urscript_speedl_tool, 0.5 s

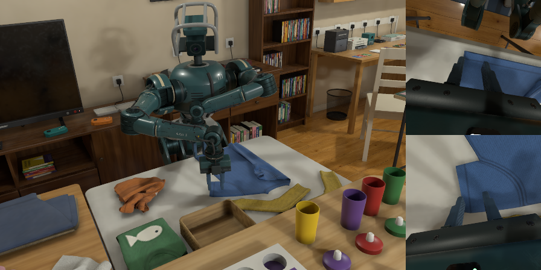R 9 713 1066, 0 100 0, 100 0 7, 36. L -53 711 1327, 0 100 -1, 88 0 47, 34. Base. Camera 1496, -2 42 91, 100 6 0

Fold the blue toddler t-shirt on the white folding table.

speedl(in_tool([0.001, -0.004, 0.011, 0.00, 0.00, 0.22]), a=5) # right
rq_move(192) # right
speedl(in_tool([0.004, -0.002, 0.010, 0.00, 0.00, 0.00]), a=5) # left
rq_move(192) # left
set_base([0.000, 0.000, 0.000])
